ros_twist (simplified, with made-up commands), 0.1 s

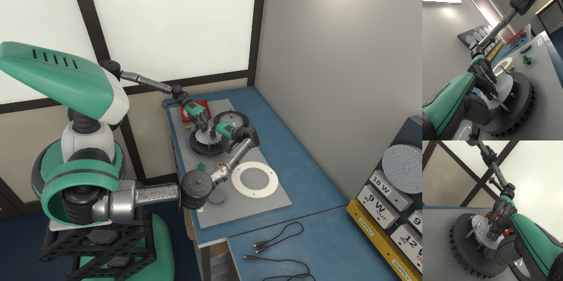R 535 134 865, -18 44 -88, -42 78 47, 20, tips 15 29 124, 24 64 125, 6 65 125, -10 40 66, -21 39 59. L 488 224 864, 25 -40 -88, -39 79 -47, 22, tips 15 -28 124, 23 -65 125, 6 -65 124, -10 -41 62, -21 -40 56. Base. Camera 296 -664 1605, 19 72 -67, 96 -27 -1

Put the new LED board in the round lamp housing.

right_twist: {linear: {x: 0.008, y: -0.004, z: -0.003}, angular: {x: 0.00, y: 0.00, z: 0.00}}
right_gripper: {position: 0.021}
right_thumb: {thumb_x: 0.000, thumb_y: 0.000, thumb_z: 0.000}
right_index: {index_x: 0.000, index_y: 0.000, index_z: 0.000}
right_middle: {middle_x: 0.000, middle_y: 0.000, middle_z: 0.000}
right_ring: {ring_x: 0.000, ring_y: 0.000, ring_z: 0.000}
right_little: {little_x: 0.000, little_y: 0.000, little_z: 0.000}
left_twist: {linear: {x: -0.001, y: 0.006, z: 0.003}, angular: {x: 0.00, y: 0.00, z: 0.00}}
left_gripper: {position: 0.020}
left_thumb: {thumb_x: 0.000, thumb_y: 0.024, thumb_z: 0.010}
left_index: {index_x: 0.000, index_y: -0.012, index_z: 0.010}
left_middle: {middle_x: 0.000, middle_y: -0.011, middle_z: 0.009}
left_ring: {ring_x: 0.000, ring_y: 0.000, ring_z: 0.000}
left_little: {little_x: -0.003, little_y: 0.010, little_z: 0.009}
cmd_vel: {linear: {x: 0.000, y: 0.000}, angular: {z: 0.00}}
